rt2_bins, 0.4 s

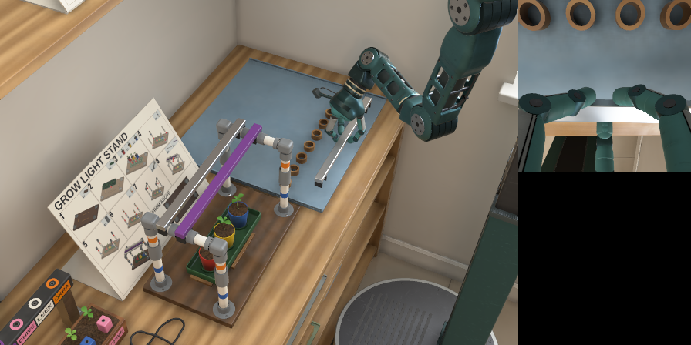R 375 -137 74, 4 -1 -100, -49 -87 -2, 26, tips 0 -20 151, 16 9 151, -22 12 153. Base. Camera -54 1199 1327, 32 -62 -71, -89 -46 0

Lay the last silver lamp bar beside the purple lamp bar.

0 128 128 128 128 128 128 237 128 128 128 128 128 128 128 128 128 128 128 128
